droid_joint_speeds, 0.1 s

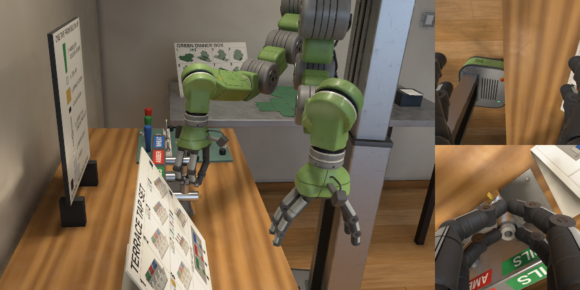R joints -59 38 17 49 138 123 130, 380 311 135, 4 8 -100, 39 92 9, 0, tips 18 -6 146, 18 7 146, -18 16 147, -18 -15 146. L joints 85 -22 85 50 117 151 -140, 115 596 188, 0 0 -100, 99 13 0, 126, tips 18 74 147, 18 -74 147, -18 -74 147, -18 74 147. Torso joints 762. Base. Camera 278 1280 648, 4 -92 -39, -100 -6 4

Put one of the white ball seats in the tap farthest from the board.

[0.01, -0.07, 0.05, 0.06, -0.03, 0.05, -0.03, 1.00, 0.000, 0.000, 0.000, 0.000, 0.000, 0.000, 0.000, 0.000, 0.000, 0.000, 0.000, 0.000, 0.00, 0.00, 0.00, 0.00, 0.00, 0.00, 0.00, 0.00, 0.000, 0.000, 0.000, 0.000, 0.000, 0.000, 0.000, 0.000, 0.000, 0.000, 0.000, 0.000, 0.000, 0.000, 0.000, 0.00]
